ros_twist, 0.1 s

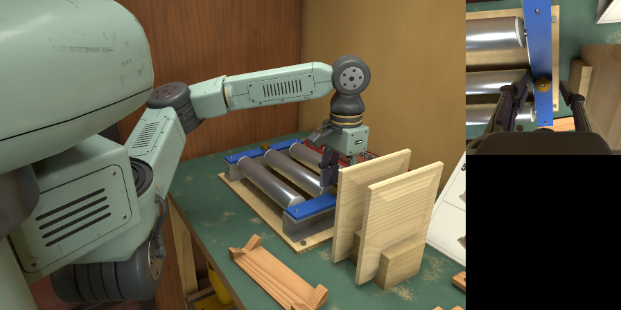R 717 -67 92, 0 0 -100, -41 -91 0, 60. Base. Camera 104 -343 477, 65 64 -42, 68 -73 -6

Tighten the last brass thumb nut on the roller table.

twist: {linear: {x: 0.000, y: 0.000, z: 0.060}, angular: {x: 0.00, y: -0.04, z: 0.09}}
gripper: {position: 0.060}
cmd_vel: {linear: {x: 0.000, y: 0.000}, angular: {z: 0.00}}
